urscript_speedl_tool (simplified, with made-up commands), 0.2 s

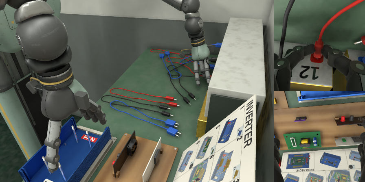R -160 351 339, 0 100 0, 42 0 91, 126, tips 0 -75 145, 23 74 147, 0 74 147, -23 74 147. L 282 528 865, 28 94 -19, 42 6 91, 6, tips 0 11 144, 23 -78 145, 0 -13 146, -23 -78 145. Base. Camera 567, -4 57 82, 100 7 0

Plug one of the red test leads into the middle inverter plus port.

right: speedl(in_tool([0.000, 0.000, 0.000, 0.00, 0.00, 0.00]), a=5)
right: rq_move(0)
right: set_thumb([0.000, 0.000, 0.000])
right: set_index([0.000, 0.000, 0.000])
right: set_middle([0.000, 0.000, 0.000])
right: set_ring([0.000, 0.000, 0.000])
left: speedl(in_tool([0.000, -0.002, 0.003, 0.00, 0.00, 0.00]), a=5)
left: rq_move(255)
left: set_thumb([0.000, 0.000, 0.000])
left: set_index([0.000, 0.000, 0.000])
left: set_middle([0.000, 0.000, 0.000])
left: set_ring([0.000, 0.000, 0.000])
set_base([0.001, 0.000, 0.00])
